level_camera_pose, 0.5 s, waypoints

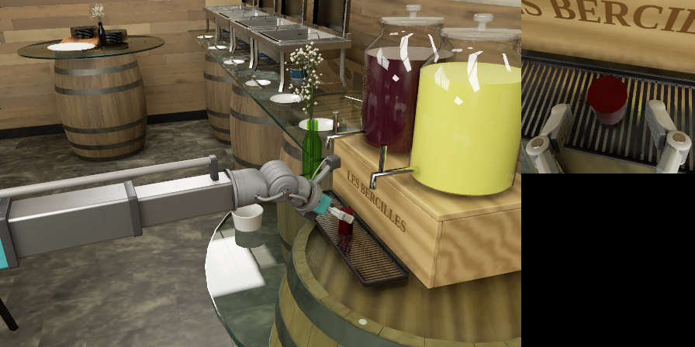R 165 516 943, 72 59 37, 46 0 -89, 59. Camera 574, -1 40 92, 100 3 0
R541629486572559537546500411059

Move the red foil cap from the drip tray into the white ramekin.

R545632487568564535546499411032
